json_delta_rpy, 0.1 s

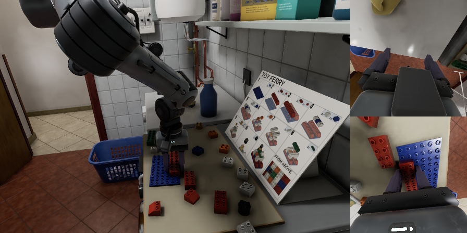R 275 -287 34, 0 1 -100, -99 15 0, 39. L 294 260 137, 0 0 -100, 0 -100 0, 94. Base. Camera 205 -878 474, 13 91 -40, 98 -17 -7

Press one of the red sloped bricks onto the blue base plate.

{"right": {"position": {"x": 0.1, "y": -2.2, "z": 12.0}, "rotation": {"roll": 0.0, "pitch": 0.0, "yaw": 0.5}}}
